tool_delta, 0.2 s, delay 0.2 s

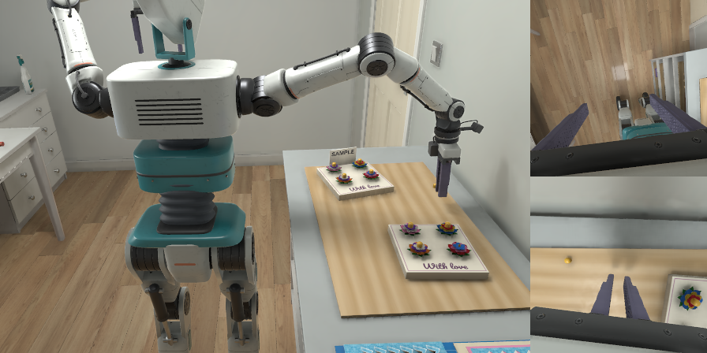R 513 651 1121, 7 100 -1, -11 0 -99, 21. L -375 280 1520, 0 100 0, 100 0 -3, 128. Base. Camera 1560, -2 46 89, 100 3 0

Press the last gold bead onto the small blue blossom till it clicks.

R513410516500495503500 L500500500500500500500 B500500500
